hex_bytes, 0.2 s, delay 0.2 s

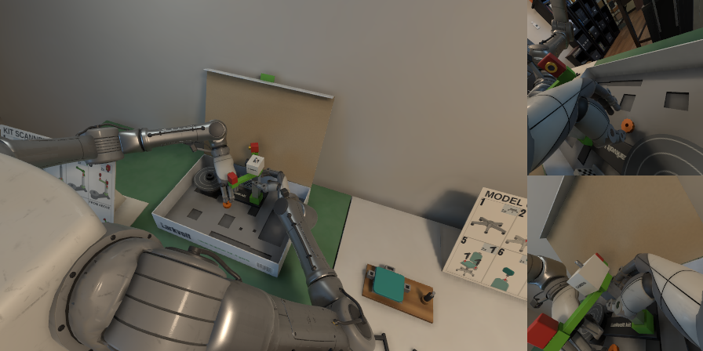R -11 707 675, -88 23 41, 42 -1 91, 18, tips 16 34 134, 25 68 135, 7 68 135, -11 45 63. L -126 778 663, 1 100 -3, -39 3 92, 39, tips 14 -23 134, 25 -78 135, 7 -79 136, -11 -44 71. Base. Camera 1678, 1 72 70, 100 -2 0

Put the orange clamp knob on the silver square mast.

8037FC801800800800F728008008008008008008008008008008127FE8008008008008008009DF800800800800800800800800800800800800800800800
